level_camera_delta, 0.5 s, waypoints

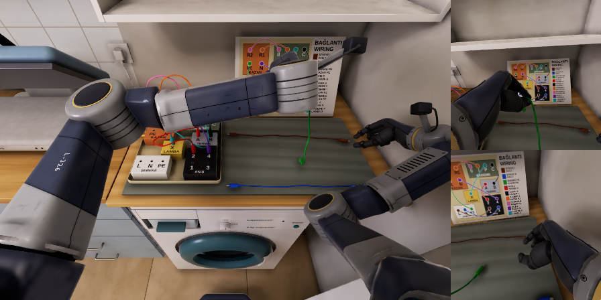R 404 440 432, -56 79 26, 43 0 90, 12, tips 15 28 124, 15 67 126, 6 44 74, -10 40 66, -21 39 60. L 184 270 467, 50 74 45, 31 33 -89, 0, tips 12 -41 125, 18 -49 125, 6 -45 63, -10 -43 56, -22 -42 51. Base. Head 0 48. Camera 1453, 0 75 67, 100 0 0

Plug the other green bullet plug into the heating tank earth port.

R500500500500500500502t500500500i499501501m500500500r500500500l500500500 L361593475456527544501t503492497i501509497m500501502r500500500l501501502 B500500500
